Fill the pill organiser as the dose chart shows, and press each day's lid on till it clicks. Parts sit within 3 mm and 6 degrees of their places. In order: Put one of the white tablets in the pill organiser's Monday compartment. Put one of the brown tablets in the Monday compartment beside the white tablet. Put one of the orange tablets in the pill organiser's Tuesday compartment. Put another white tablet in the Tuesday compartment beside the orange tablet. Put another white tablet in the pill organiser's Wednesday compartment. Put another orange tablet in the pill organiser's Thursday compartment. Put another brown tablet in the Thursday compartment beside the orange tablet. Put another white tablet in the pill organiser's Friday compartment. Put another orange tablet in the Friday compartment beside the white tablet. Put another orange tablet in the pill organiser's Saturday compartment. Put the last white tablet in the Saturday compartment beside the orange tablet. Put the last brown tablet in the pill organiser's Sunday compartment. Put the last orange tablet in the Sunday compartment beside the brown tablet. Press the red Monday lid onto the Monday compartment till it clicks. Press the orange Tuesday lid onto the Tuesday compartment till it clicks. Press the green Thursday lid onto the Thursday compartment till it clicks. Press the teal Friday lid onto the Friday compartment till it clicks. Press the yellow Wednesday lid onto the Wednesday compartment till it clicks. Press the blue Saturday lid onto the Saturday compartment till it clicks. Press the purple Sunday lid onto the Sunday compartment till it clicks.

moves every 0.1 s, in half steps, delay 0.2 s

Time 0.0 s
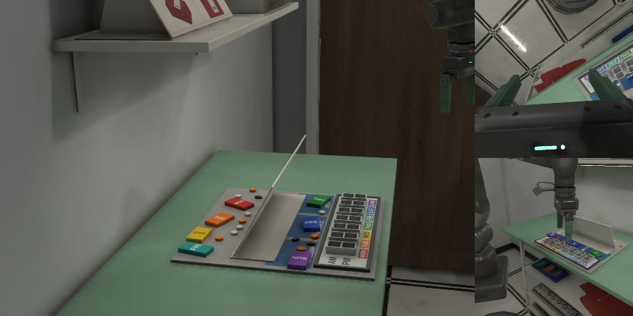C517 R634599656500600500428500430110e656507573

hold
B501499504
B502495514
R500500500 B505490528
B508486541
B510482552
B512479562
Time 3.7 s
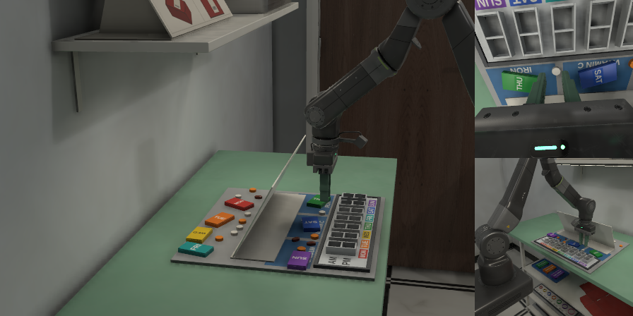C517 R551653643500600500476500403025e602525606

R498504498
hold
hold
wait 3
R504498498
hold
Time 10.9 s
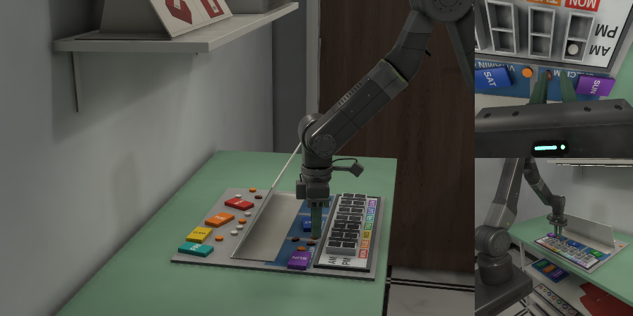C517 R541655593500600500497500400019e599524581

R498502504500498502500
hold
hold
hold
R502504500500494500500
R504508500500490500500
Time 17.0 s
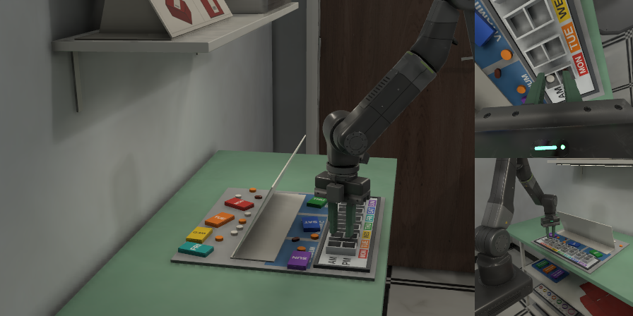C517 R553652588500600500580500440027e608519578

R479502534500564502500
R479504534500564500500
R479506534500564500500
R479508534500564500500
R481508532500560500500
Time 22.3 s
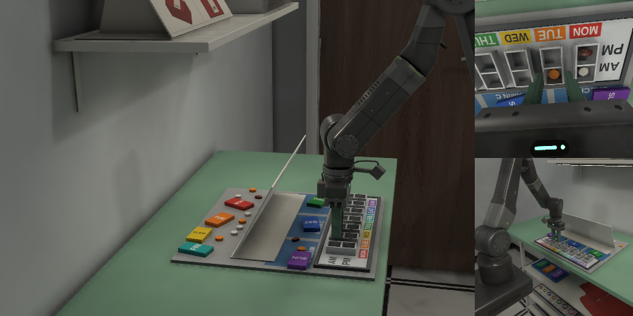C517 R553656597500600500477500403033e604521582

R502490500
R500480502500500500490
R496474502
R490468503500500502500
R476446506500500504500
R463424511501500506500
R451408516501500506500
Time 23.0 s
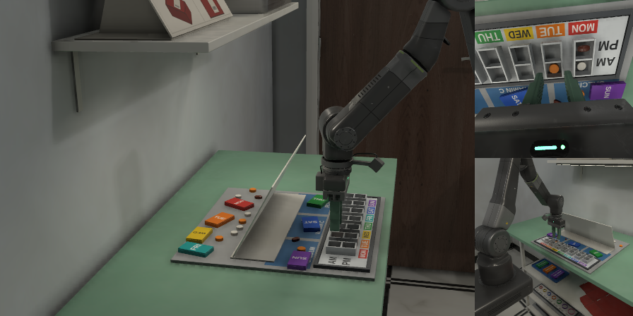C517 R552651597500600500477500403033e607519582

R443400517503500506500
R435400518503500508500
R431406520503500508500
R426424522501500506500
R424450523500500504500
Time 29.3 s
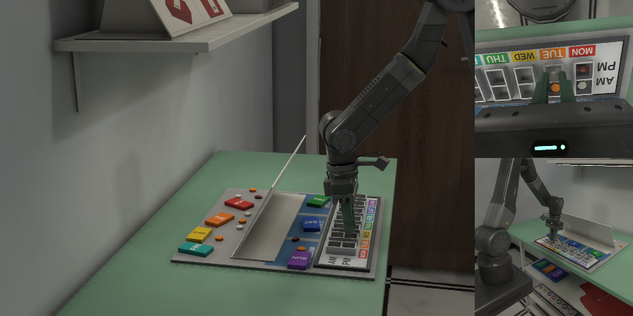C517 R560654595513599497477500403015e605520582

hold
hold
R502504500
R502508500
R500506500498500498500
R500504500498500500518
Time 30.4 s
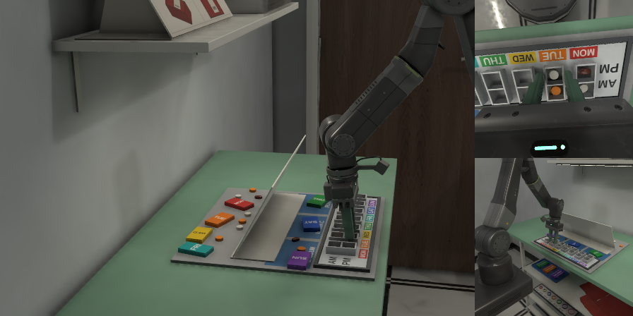C517 R560656595514599497476500403033e603521582

hold
hold
R502488500
R500480500500500500492
R496474502500500502500
R486470505
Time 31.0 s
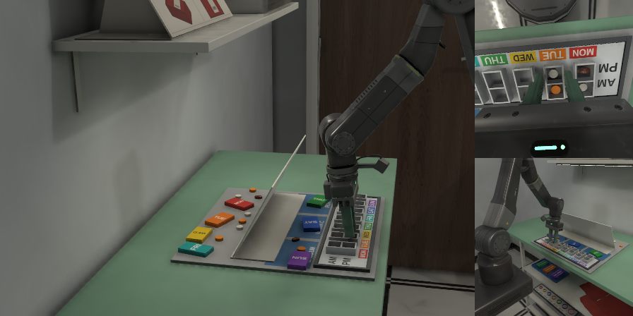C517 R560655595514599497476500403033e604521582

R471448513503500506500
R456428520503500510500
R442412525503500512500
R430406530503502512500
R425406533503502514500
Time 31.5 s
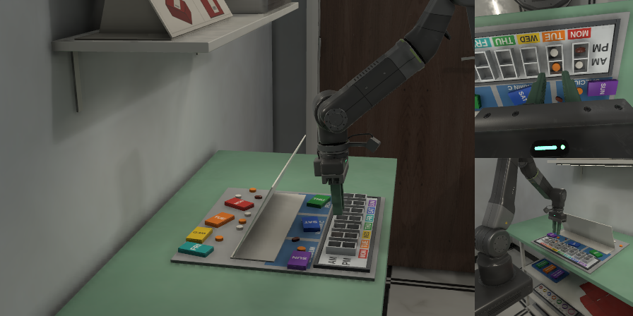C517 R552640598508600498476500403025e611517583

R421412533503500514500
R417424533503500514500
R415442533503500512500
R419474533503500510500
R426510530503500508500
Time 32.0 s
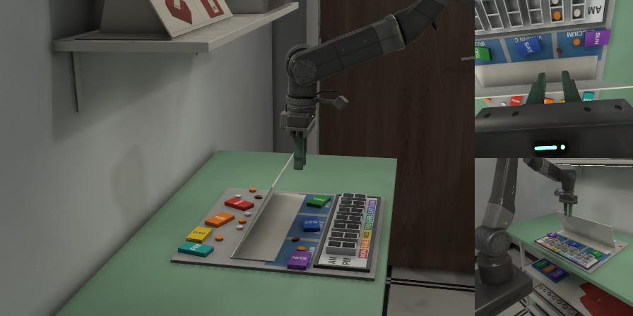C517 R530617607496600501476500403025e613516586

R432552530500500502500
R436582528497500494500
R440600527497500486500
R444606527496500480500
R452604522494500480500
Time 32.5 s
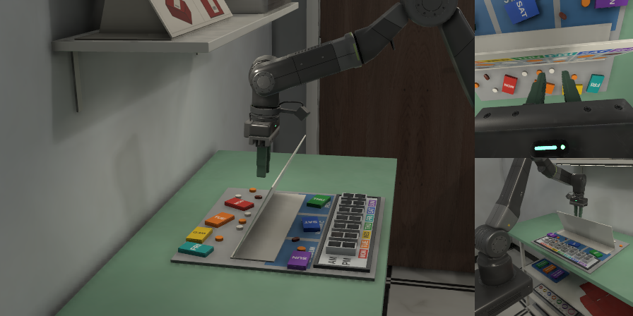C517 R510628615496600501476500403025e595527590

R459594518494500482500
R471574515497498488500
R483552510499498494500
R492528505500500498500
R498512502
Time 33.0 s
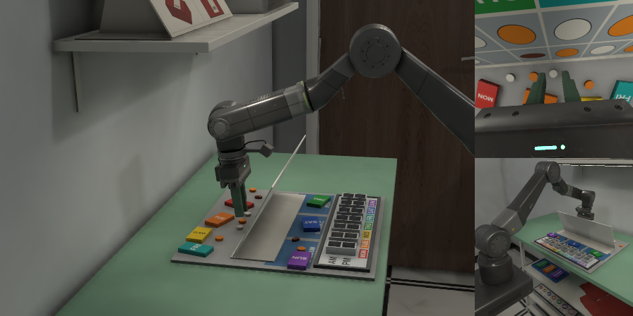C517 R498653620513599497477500403025e571552595

R500504502500500500500
hold
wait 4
R502498498
hold
hold
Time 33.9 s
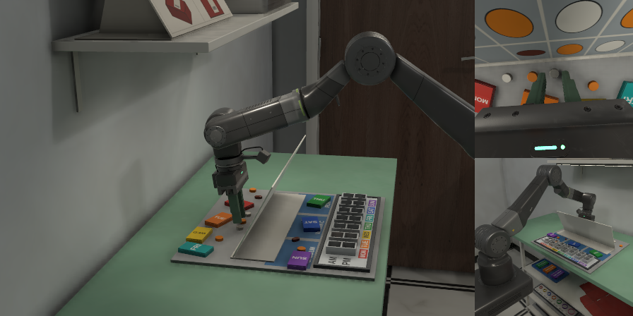C517 R498656621513599497476500403025e568556596

hold
R502508500
R502518502
R502520502
R502514500500500500496
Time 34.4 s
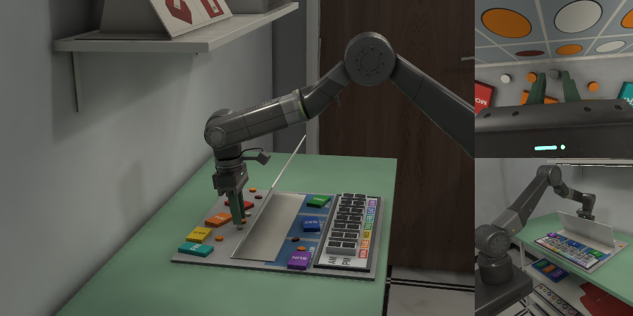C517 R498658621513599497476500403025e568557596

R502510500
R502506500
R502502500500500500497
hold
R502498500500500500497
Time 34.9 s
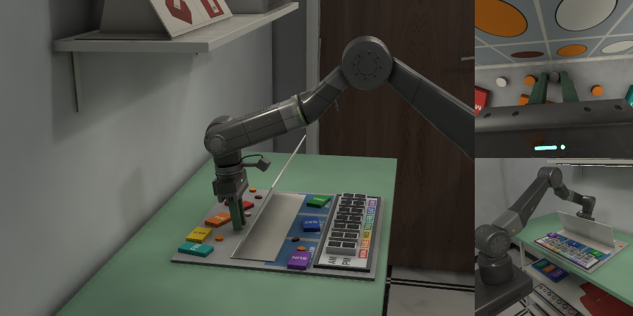C517 R497661621514599497476500403018e567559596

hold
R502498500500500500497
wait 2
R502496500
R502486500
R502474500
R506468499500500502500
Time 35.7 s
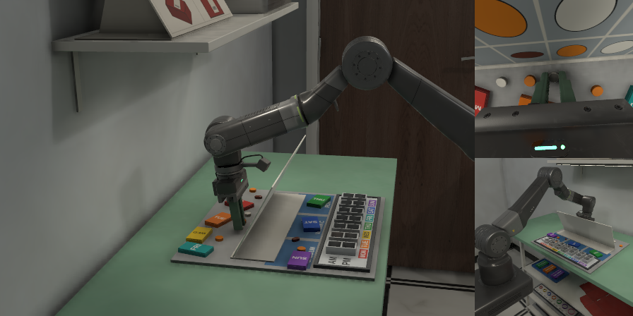C517 R498661621514599497476500403015e567559596

R512462499500500504500
R522440496503502508500
R534416493503502512500
R547398490504500518500
R555392489506500522500
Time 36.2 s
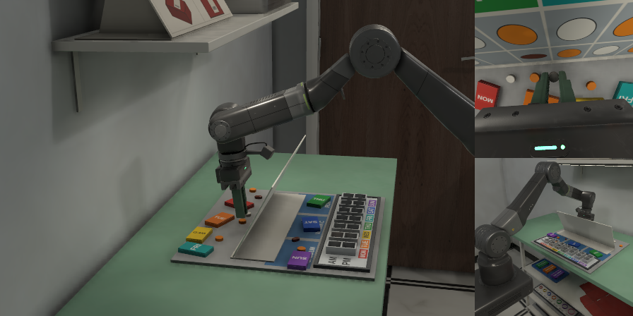C517 R500651621511599497476500403015e572550595

R559388489506500522500
R563392489506500520500
R567408488
R569432486500500500500
R573472484497500494500
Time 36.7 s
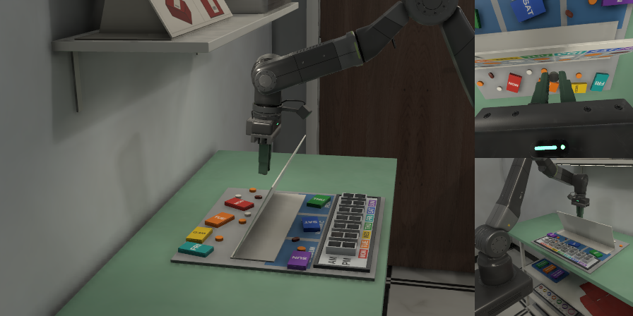C517 R514623618492600502476500403015e599524591

R579510483497500490500
R581548483497500486500
R579578483497500484500
R573598484497498484500
R569604486497498484500
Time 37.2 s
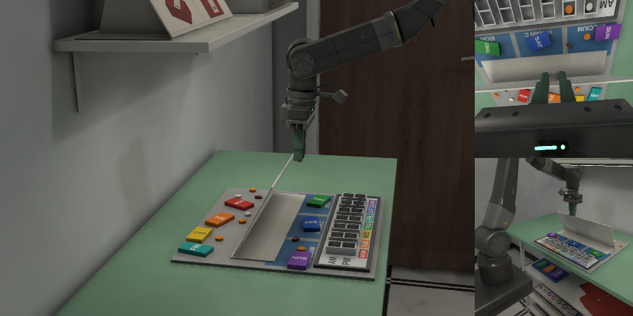C517 R535619614497600501476500403015e614516589

R561600487497500486500
R553592489497500488500
R542572492497500490500
R528552496497500494500
R516530497
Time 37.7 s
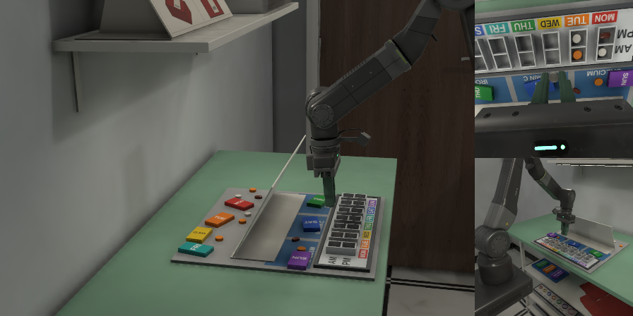C517 R552646610510599498477500403015e606520589

R508512497
R504504498
R502500500
hold
hold
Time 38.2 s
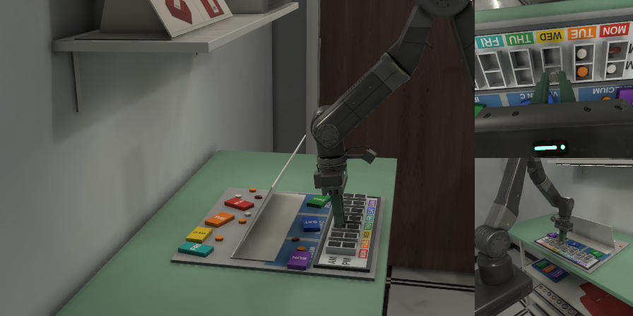C517 R556654609513599497477500403015e601523590

R502504500
R502508502
R502506502500500498500
R502502500500500498518
R502502500500500500500
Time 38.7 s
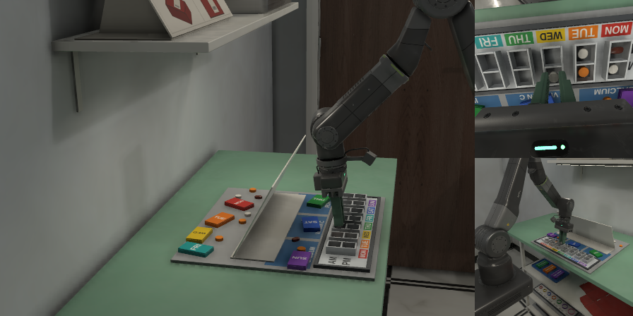C517 R556655610513599497477500403015e601523590

R502500500
hold
hold
hold
hold
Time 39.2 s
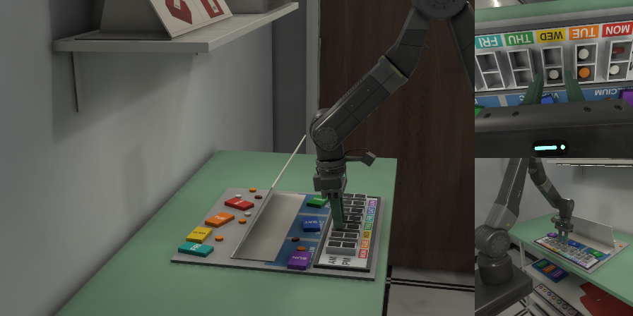C517 R556656610514599497477500403033e600524590

hold
hold
hold
R502498500500500500467
hold
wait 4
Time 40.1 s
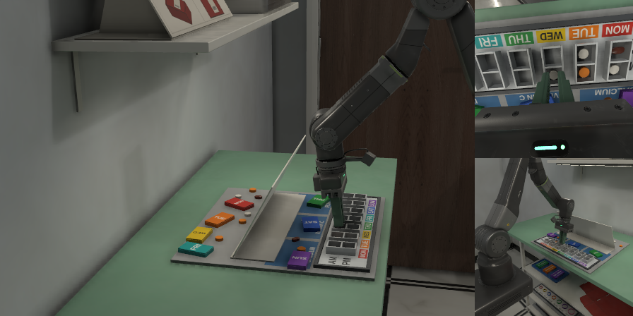C517 R556655610514599497477500403002e600524590

R502498500500500502500
R502496500500500504500
R502496500503500508500
R502496500503500514500
R502498500503500516500
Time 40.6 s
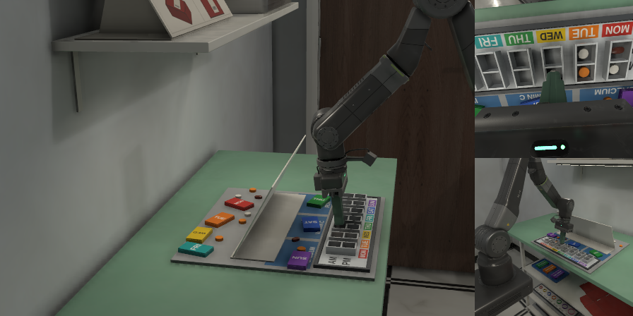C517 R556655610512599497477500403000e601523590

R502500500503500514500
R500502500503500510500
R500502500503500506500
R502504500
R502510500
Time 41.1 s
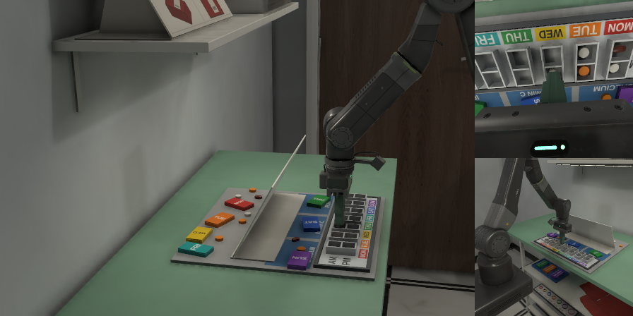C517 R556655610501600500477500403000e604521589

R502514500
R502512500
R500508500
R502504500
R502502500
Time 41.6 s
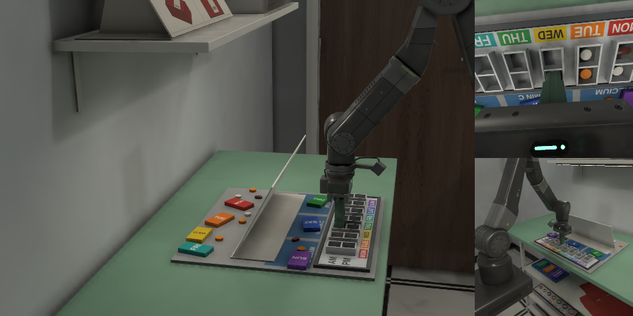C517 R556658610500600500477500403000e602522589

R504500498
R504500498
R504500498
hold
hold
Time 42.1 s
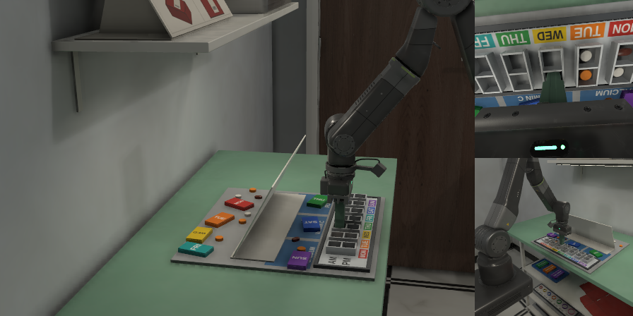C517 R556659609500600500477500403000e602522589

R504498500
R504492500
R502486500
R500480500
R500482500500500500533
R500488500
R500494502
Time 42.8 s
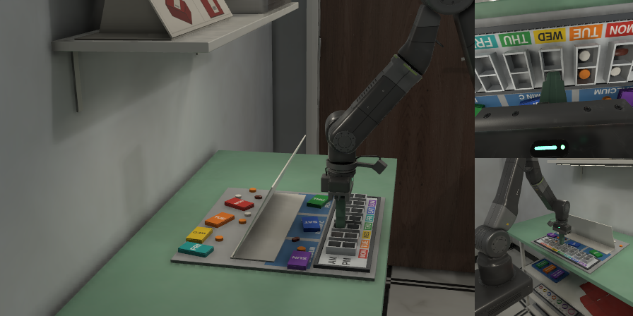C517 R556656609500600500477500403000e604521589

hold
hold
hold
hold
hold
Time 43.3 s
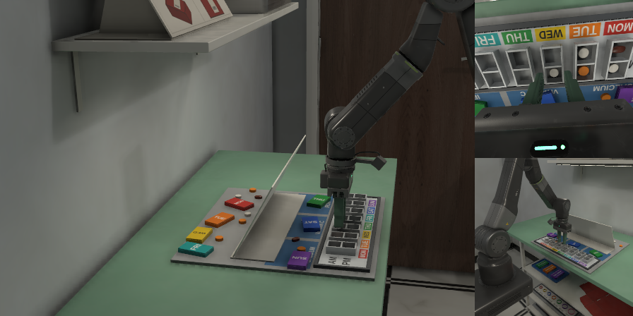C517 R556655610500600500477500403033e605520589

hold
R502494500
R502488500500500500494
R496478498
R488468497500500502500
R474446496500500504500
R458422498501500506500
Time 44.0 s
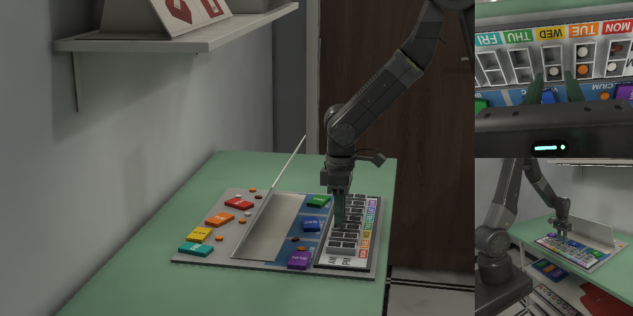C517 R556653610500600500477500403033e607519589

R446404497501502506500
R435398494503502506500
R427398494503500508500
R421406495501500508500
R417426497501500506500
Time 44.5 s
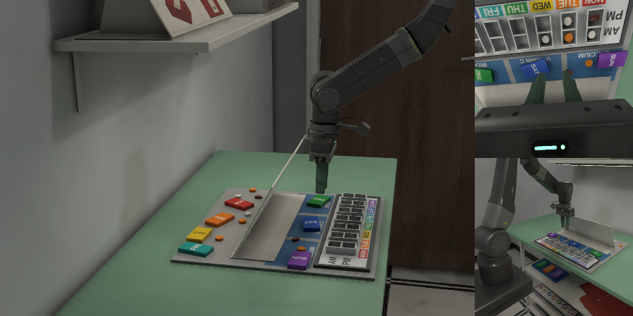C517 R543631608496600501476500403027e615515587

R413456497502500504500
R413496497502500504500
R413534497
R415566497498500500500
R417586497498500496500
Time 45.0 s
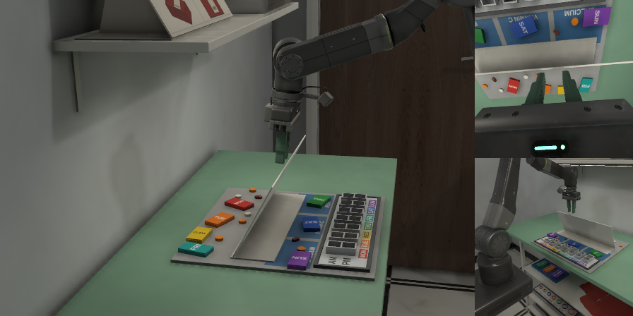C517 R520616607491600503476500403027e607519586

R421596497497500494500
R425598496497498492500
R434596498497498492500
R442590497499500494500
R458570498500500496500
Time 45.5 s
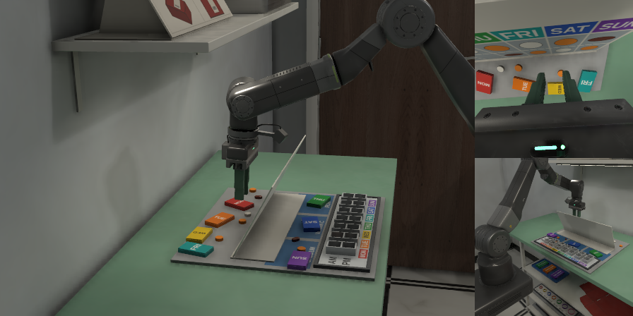C517 R497639606496600501476500403027e581539586

R472550498
R486528499
R494512501
R500502500
hold
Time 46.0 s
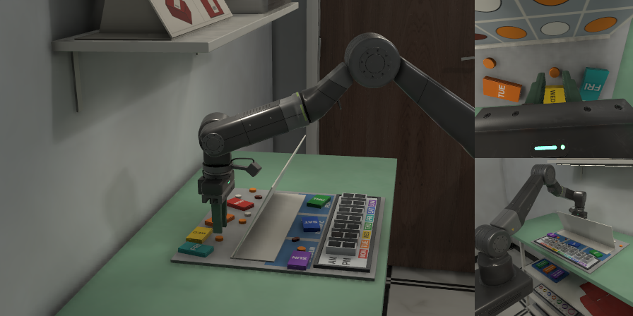C517 R486656605500600500476500403027e568556586

R502498500
hold
hold
R502508502
R502516502
R502518500
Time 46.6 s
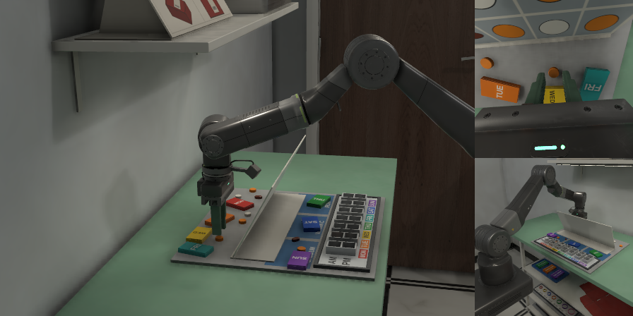C517 R486657605499600500476500403027e567557586

R502514500500500498496
R502508500
R502504500
R502500500
R502500500500500502497
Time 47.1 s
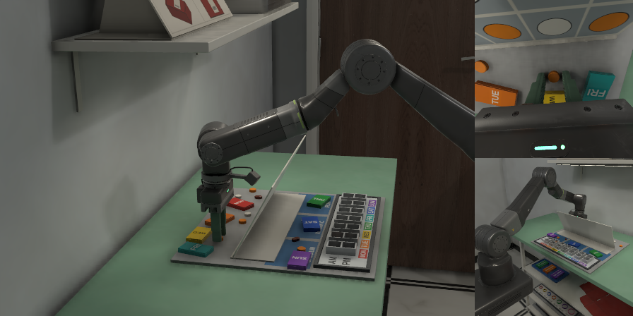C517 R486661605500600500476500403027e566559587

hold
R502498500500500500497
hold
R502498502500500500497
hold
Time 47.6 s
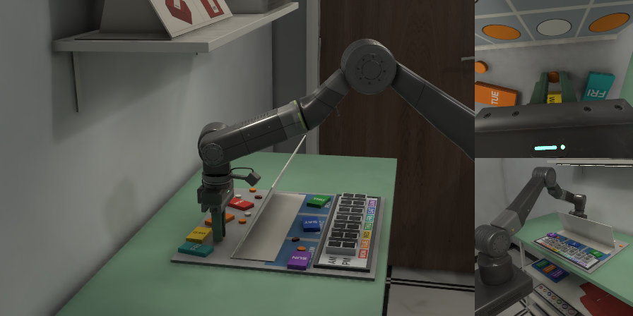C517 R486661605500600500476500403018e566559586

R502496500
R502486500
R502474500
R506468501
R514466505
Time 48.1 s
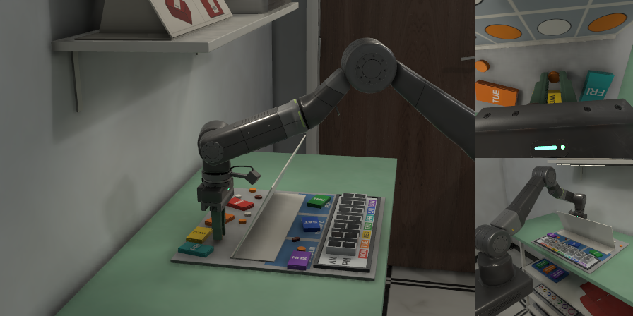C517 R486659605500600500476500403017e566558586

R529448508500502502500
R545428510500502504500
R559410513501500508500
R570404516503500510500
R574404518503500510500
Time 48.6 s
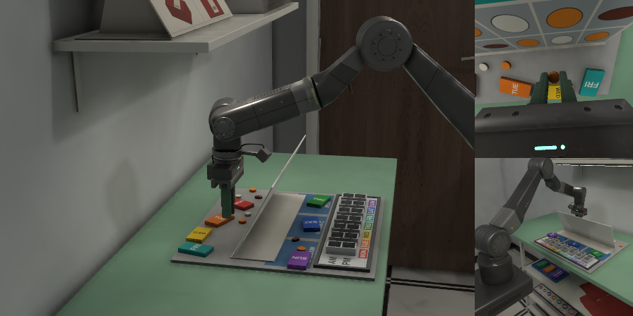C517 R493645607498600501476500403017e574548587

R576406518503500510500
R578410517503500508500
R582416517
R584438517
R584464515
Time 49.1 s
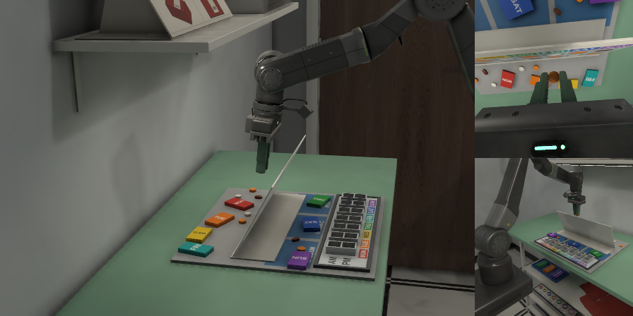C517 R513620612488599503476500403017e599524588

R584502515498500496500
R584534515497500494500
R580564515499500492500
R578580515499500492500
R574592516499498492500
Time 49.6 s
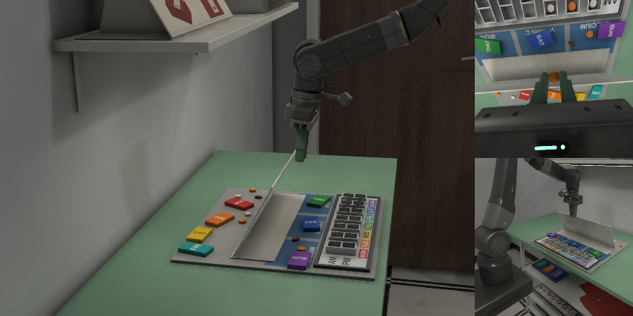C517 R536619616491600502476499403017e616515589

R570594516497498492500
R561592515497500492500
R553586513499500494500
R541568509500500496500
R529548506
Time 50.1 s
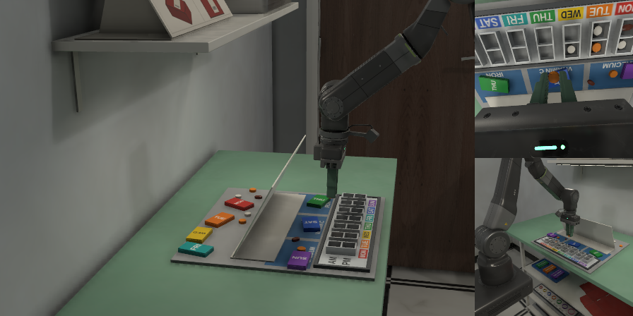C517 R554644621498600500476500403017e612517593

R516526503
R508512501
hold
R502500500
hold
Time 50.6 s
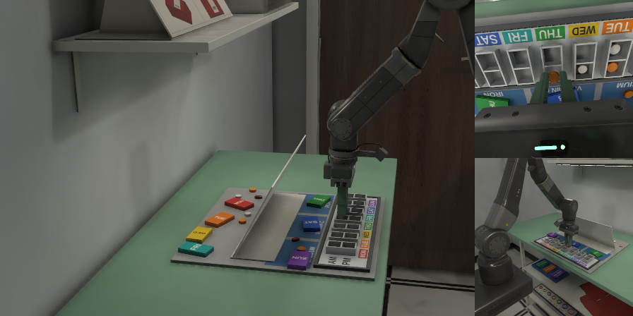C517 R559654622499600500477500403017e607520595

hold
R500504500
R500510498
R502510498500500498500
R502506500500500498516
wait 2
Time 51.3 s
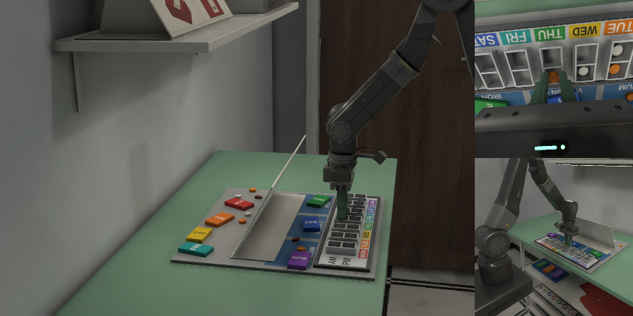C517 R559656622500600500477500403017e605521596

hold
hold
hold
hold
hold
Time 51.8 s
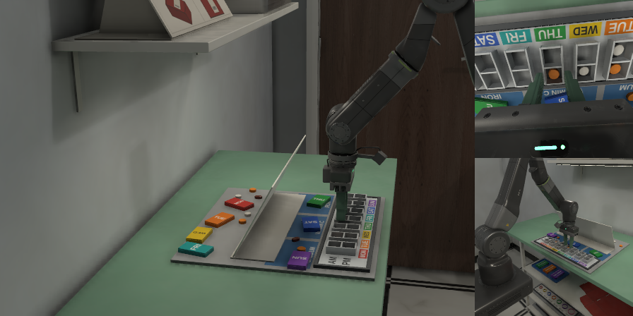C517 R559656622500600500477500403033e605521596

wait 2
R502490500
R500482498500500500496
R493480493500504502500
R483486485503508506500
R462490475503516510500
R445494465505524516500
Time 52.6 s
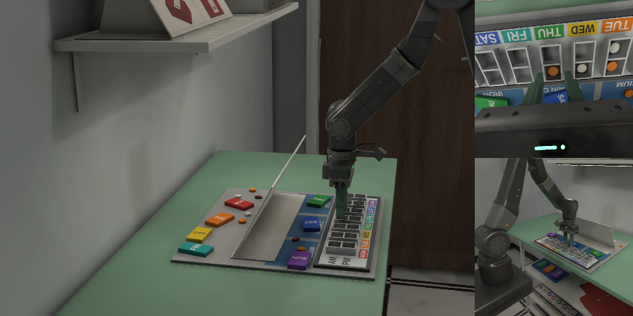C517 R558653622500600500475500403029e607520595

R432500456508530517500
R425506450510532519500
R426512452510532519500
R432514456510530517500
R447514464507524513500
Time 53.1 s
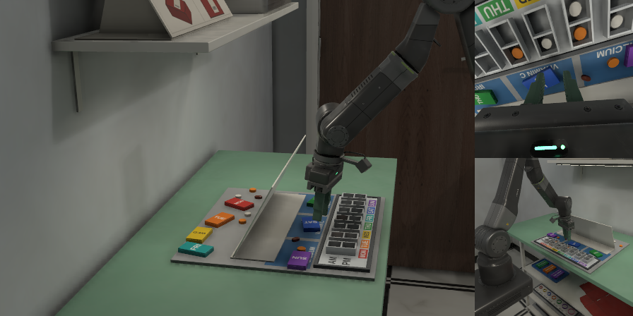C517 R543653612487599508454501411029e603522588

R464514475505516512500
R481512488503510508500
R494508495
hold
R500498500500500500500
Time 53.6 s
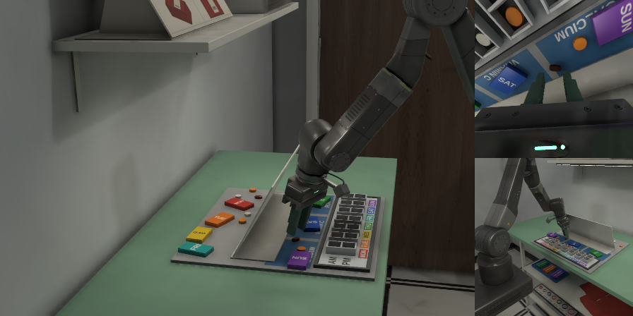C517 R530657603479596517437500422029e596526581

R502498502
hold
hold
hold
R500500500500492500500
R500504500500486500500
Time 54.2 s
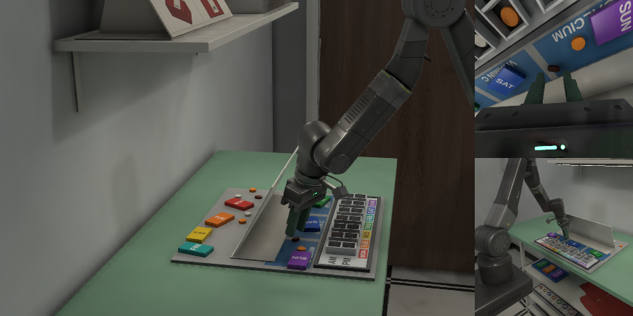C517 R529657603479596517437500422029e595527581

R500512500
R502518500500496500496
R502514500
R502508500
R502504500
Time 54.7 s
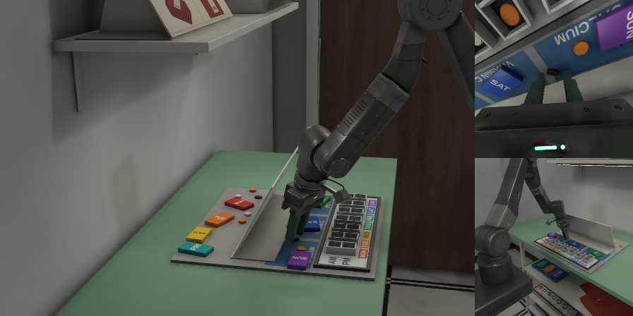C517 R529660603478596516443500418029e593528581

R502500500500500502497
hold
R502498500500500500497
hold
R500500500500500500497
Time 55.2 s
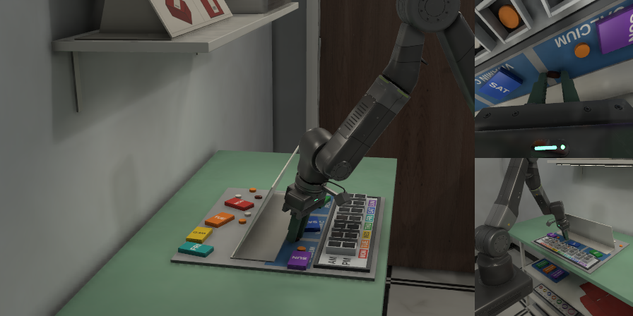C517 R529661603477596516443500418020e592529581

hold
R502496500500500500497
R502486502500500500497
R502476502500500500497
R511474511500496500500
R520478522500488500497
R540480541500476500500
